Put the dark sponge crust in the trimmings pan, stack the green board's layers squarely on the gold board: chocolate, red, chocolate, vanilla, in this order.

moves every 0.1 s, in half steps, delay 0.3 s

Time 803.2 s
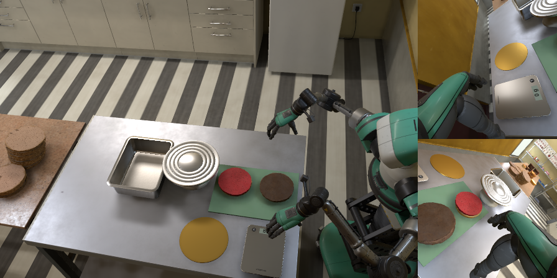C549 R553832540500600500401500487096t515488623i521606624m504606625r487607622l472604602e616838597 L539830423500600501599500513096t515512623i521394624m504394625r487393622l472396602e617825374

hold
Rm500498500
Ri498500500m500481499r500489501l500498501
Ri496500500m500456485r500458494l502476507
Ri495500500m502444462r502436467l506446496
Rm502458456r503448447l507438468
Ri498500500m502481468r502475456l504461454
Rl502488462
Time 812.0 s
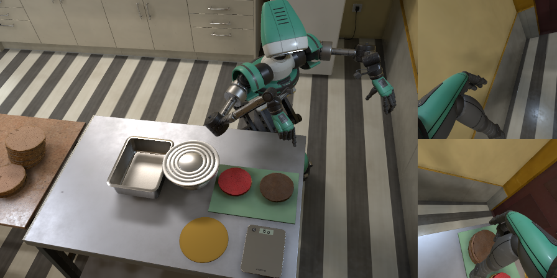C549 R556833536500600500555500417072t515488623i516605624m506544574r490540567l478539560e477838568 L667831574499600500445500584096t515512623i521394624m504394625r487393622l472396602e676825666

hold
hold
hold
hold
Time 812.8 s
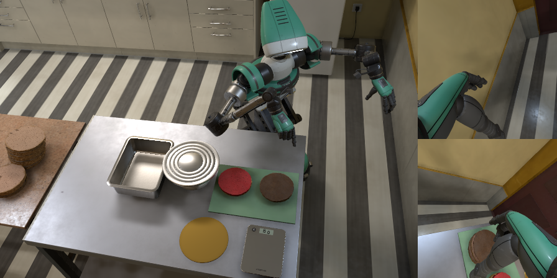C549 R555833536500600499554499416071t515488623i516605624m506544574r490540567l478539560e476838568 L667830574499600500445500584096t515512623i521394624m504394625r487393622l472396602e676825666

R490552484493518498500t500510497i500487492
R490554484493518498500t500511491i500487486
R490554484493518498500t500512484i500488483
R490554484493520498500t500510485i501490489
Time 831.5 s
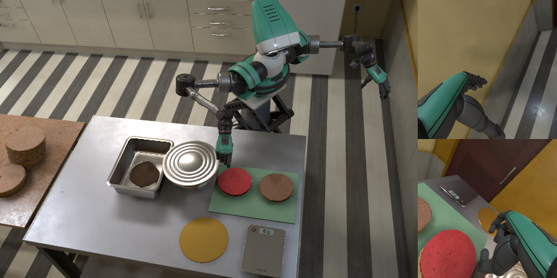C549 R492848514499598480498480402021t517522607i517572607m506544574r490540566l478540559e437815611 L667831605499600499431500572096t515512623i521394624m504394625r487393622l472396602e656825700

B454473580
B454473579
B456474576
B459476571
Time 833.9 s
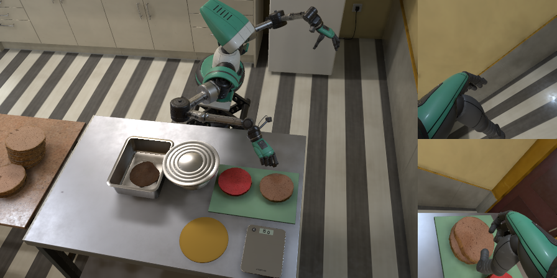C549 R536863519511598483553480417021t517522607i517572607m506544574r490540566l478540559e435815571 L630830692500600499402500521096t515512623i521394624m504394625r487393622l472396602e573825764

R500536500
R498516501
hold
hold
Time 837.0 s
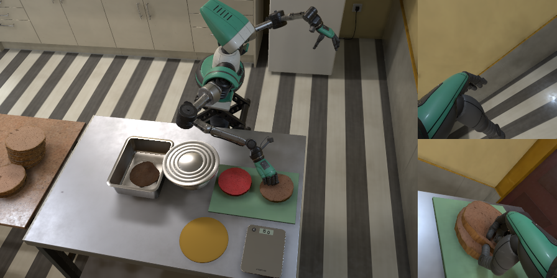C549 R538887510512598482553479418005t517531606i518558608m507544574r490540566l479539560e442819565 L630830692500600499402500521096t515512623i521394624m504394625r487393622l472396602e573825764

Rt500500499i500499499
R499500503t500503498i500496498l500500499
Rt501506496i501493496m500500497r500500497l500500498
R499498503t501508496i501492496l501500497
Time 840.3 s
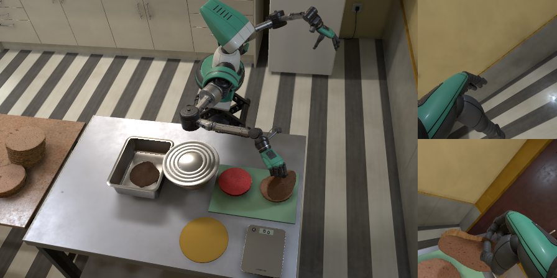C549 R544845488519591464543459420000t518537606i519553609m507545563r490543556l478542551e447820562 L631830692500600499402500521096t515512623i521394624m504394625r487393622l472396602e573825764

R404480452500536500500
R404486452500538500500i501492495
R406492452498538501500
R406496452498538501500e497498503
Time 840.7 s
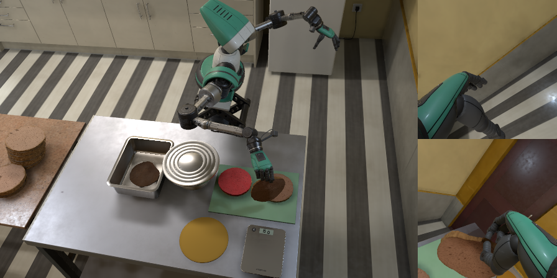C549 R528838478511591459524458413000t518537606i519553609m507545563r490543556l478542551e444819564 L630830692500600499402500521096t515512623i521394624m504394625r487393622l472396602e573825764

R406500452500538500500e500502500
R406504452500536500500t501507497e505500496
R405508450499536503500e509498495
R405512450499538503500e514502491
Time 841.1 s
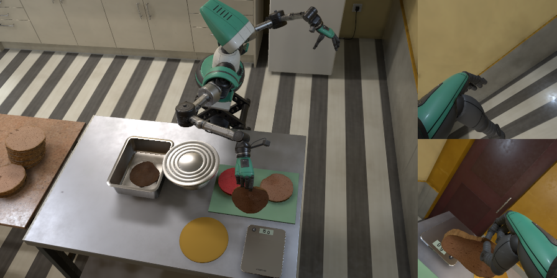C549 R507836468500591458499458409000t518536606i519552609m507545563r490543556l478542551e443817565 L630830692500600499402500521096t515512623i521394624m504394625r487393622l472396602e573825764

R407516451498538501500e519504487
R408520453498536501500e522506484
R411522454501534502500
R418520458500532500500
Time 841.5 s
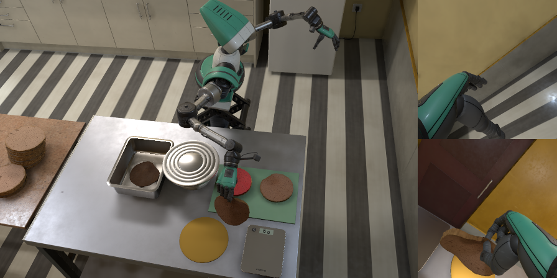C549 R486838457488591460475458413000t518537606i519552609m507545563r490543556l478542551e444817564 L630830692500600499402500521096t515512623i521394624m504394625r487393622l472396602e573825764

R433518465498526501500
R449514473498520501500
R466510480498514501500
R479506488498510501500
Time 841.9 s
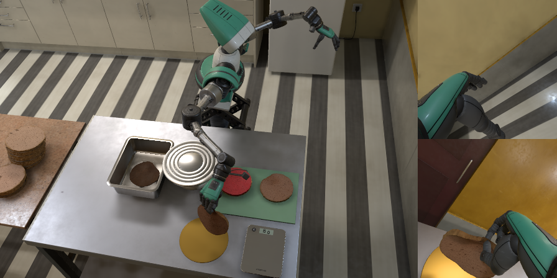C549 R467843448479591464454459422000t518537606i519552609m507545563r490543556l478542551e450819561 L630830692500600499402500521096t515512623i521394624m504394625r487393622l472396602e573825764

R490502495
hold
R501500502501500502500
hold
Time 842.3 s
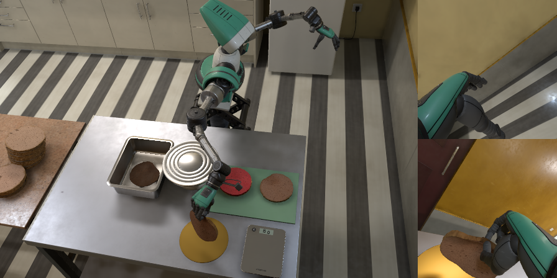C549 R458846443475591466445458428000t518537606i519552609m507545563r490543556l478542551e455820558 L630830692500600499402500521096t515512623i521394624m504394625r487393622l472396602e573825764

hold
R500498500
hold
hold
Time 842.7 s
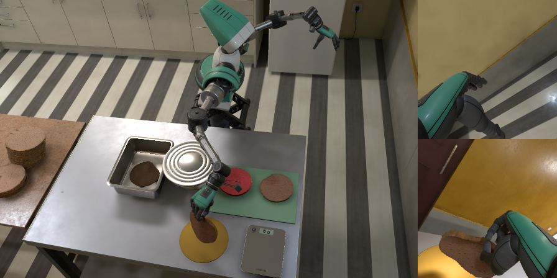C549 R458846443474591467445458428000t518537606i519552609m507545563r490543556l478542551e455820558 L630830692500600499402500521096t515512623i521394624m504394625r487393622l472396602e573825764

hold
hold
hold
hold
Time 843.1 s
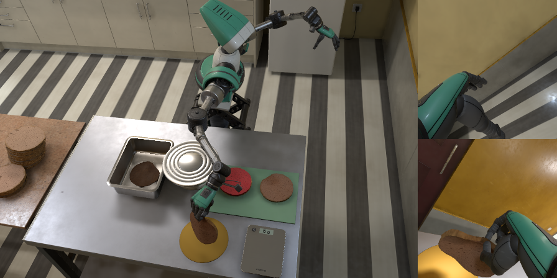C549 R458846443474591467445458428000t518537606i519552609m507545563r490543556l478542551e456820558 L630830692500600499402500521096t515512623i521394624m504394625r487393622l472396602e573825764

hold
hold
hold
hold
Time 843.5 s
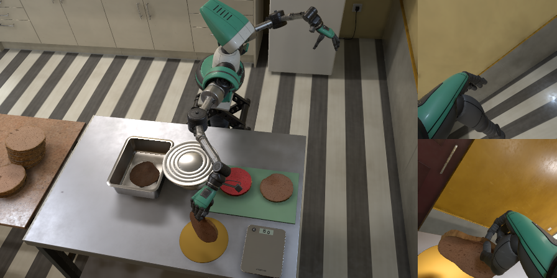C549 R458846443474591467445458428000t518537606i519552609m507545563r490543556l478542551e456820558 L630830692500600499402500521096t515512623i521394624m504394625r487393622l472396602e573825764

hold
hold
R486506484488500508500
R470514468477498518500
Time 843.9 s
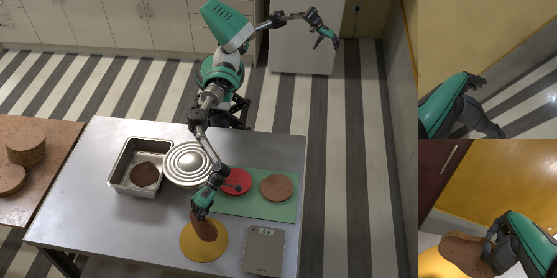C549 R458846443474591467445458428000t518537606i519552609m507545563r490543556l478542551e456820558 L630830692500600499402500521096t515512623i521394624m504394625r487393622l472396602e573825764

R464520462472498522500
R464520462472500522500
R466518461472500522500e535512486
R466520463473498520500e543516483
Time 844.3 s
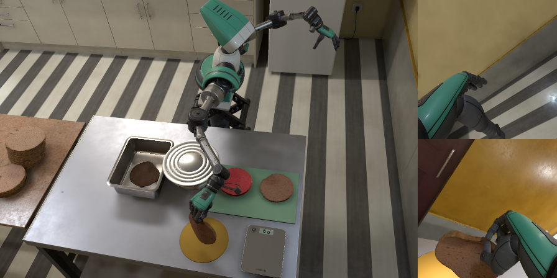C549 R454848438466584457449446433000t518537606i519552609m507545563r490543556l478542551e457821557 L630830692500600499402500521096t515512623i521394624m504394625r487393622l472396602e573825764

R478524480483498512500e530516488
R495528497e513508494
R506530513503502497500
R514530523510502492500
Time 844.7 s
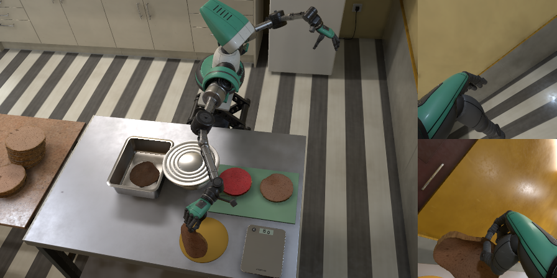C549 R447851430456570443458428444000t518537606i519552609m507545563r490543556l478542551e462824555 L630830692500600499402500521096t515512623i521394624m504394625r487393622l472396602e573825764

R522530533517500488500
R531526540522500484500
R536530549523500482500
R539538552523502482500
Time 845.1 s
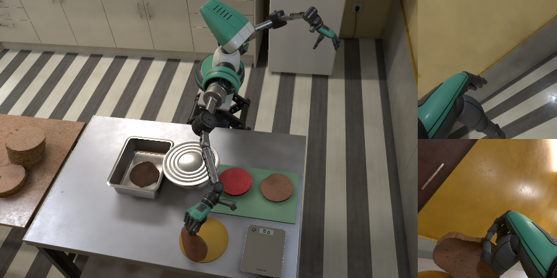C549 R448859433457571445457430443000t518537606i519552609m507545563r490543556l478542551e461822556 L630830692500600499402500521096t515512623i521394624m504394625r487393622l472396602e573825764

R536548551524502483500
R535556547524500483500
R531560540523500482500e489504504
R524560532523500482500e494512500
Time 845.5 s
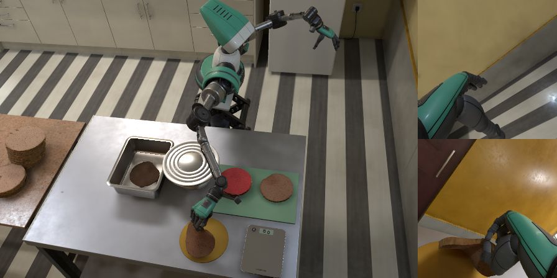C549 R455865442466583456450444434000t517537606i519552609m507545563r490543556l478542551e457817558 L630830692500600499402500521096t515512623i521394624m504394625r487393622l472396602e573825764

R517558524522500484500
R511552515519500487500
R508542510515500489500
R504532507511500490500
